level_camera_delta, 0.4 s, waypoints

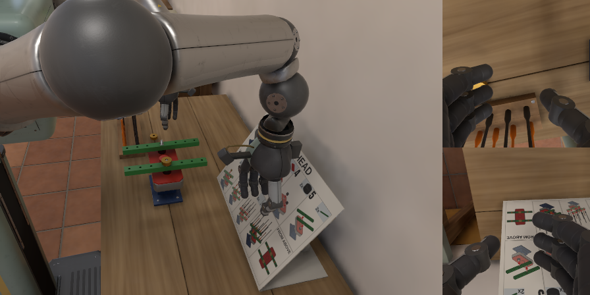R 113 458 461, -1 100 1, -30 -1 95, 34, tips 0 -26 145, 23 25 147, 0 26 147, -23 25 147. L -146 612 980, -1 100 0, -3 0 -100, 48, tips 0 34 145, 23 -32 146, 0 -32 146, -23 -32 147. Base. Camera 746, 4 59 81, 100 -8 0

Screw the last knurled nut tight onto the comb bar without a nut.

R499500500500500500501t500500500i500501500m500500500r500499500 L437577569500507500499t500500500i500500500m500500500r500500500 B500500500
